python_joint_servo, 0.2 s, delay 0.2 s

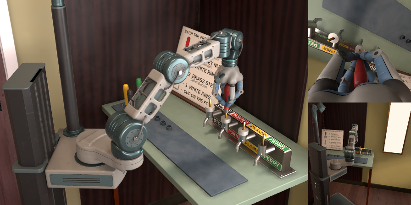R joints 35 -70 36 54 -19 90 -50, 563 196 204, 0 0 -100, -24 97 0, 11, tips 0 -13 157, 15 0 157, 0 17 156, -15 0 157. Torso joints 567. Base. Camera 382 -1356 1011, -6 88 -46, 100 6 -2
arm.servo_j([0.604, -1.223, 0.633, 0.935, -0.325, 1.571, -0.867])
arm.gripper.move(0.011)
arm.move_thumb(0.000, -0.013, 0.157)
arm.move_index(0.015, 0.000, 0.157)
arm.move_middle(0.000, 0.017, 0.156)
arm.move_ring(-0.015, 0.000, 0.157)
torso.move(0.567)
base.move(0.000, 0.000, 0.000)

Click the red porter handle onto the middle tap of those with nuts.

arm.servo_j([0.654, -1.276, 0.678, 0.892, -0.336, 1.568, -0.853])
arm.gripper.move(0.000)
arm.move_thumb(0.000, 0.004, 0.147)
arm.move_index(-0.012, 0.002, 0.139)
arm.move_middle(0.000, -0.012, 0.138)
arm.move_ring(0.012, 0.002, 0.140)
